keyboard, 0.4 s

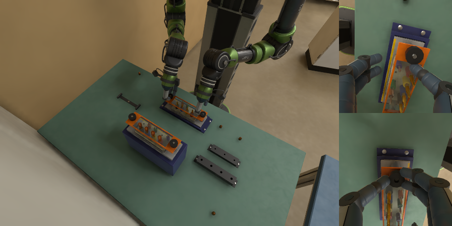R -8 675 520, 2 100 3, 45 -3 89, 16, tips 0 -17 144, 12 16 146, -12 16 146. L 134 681 453, 0 100 -1, -46 -1 -89, 45, tips 0 32 146, 12 -30 147, -12 -30 147. Base. Camera 763, -1 85 53, 100 2 0

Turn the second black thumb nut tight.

R> x15 L> d34 f1 s31 x1 thumb 0 4 0
